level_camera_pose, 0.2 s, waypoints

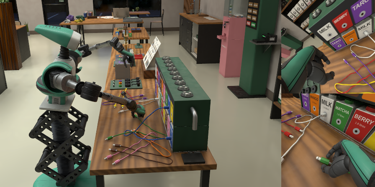R -41 860 1819, -19 89 42, 87 -5 48, 13, tips 17 27 124, 15 67 125, 6 44 74, -10 40 66, -21 40 59. L -101 612 2214, 0 100 -1, -98 0 -22, 13, tips 15 -27 124, 15 -67 126, 6 -43 74, -10 -41 66, -22 -40 59. Base. Camera 875, -1 36 93, 100 2 0
R490715705481589542587495548013t500500500i500500500m500500500r500500500l500500500 L475653804500600499402500478013t500500500i500500500m500500500r500500500l500500500 B500500500

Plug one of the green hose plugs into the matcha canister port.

R490717705481589542587496549007t498503500i500495500m500499499r500500499 L475653804500600499403500477014i500499499
